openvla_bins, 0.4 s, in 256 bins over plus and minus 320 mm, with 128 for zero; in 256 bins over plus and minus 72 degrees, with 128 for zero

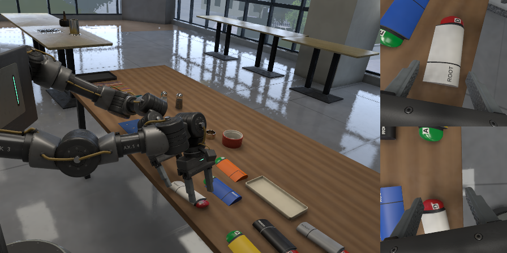R 33 196 888, 17 96 20, -70 26 -66, 66. L -43 176 1019, 45 89 -11, -71 27 -65, 74. Camera 647, 7 -89 -45

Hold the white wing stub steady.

128 128 128 128 128 128 153 127 133 130 128 128 128 172
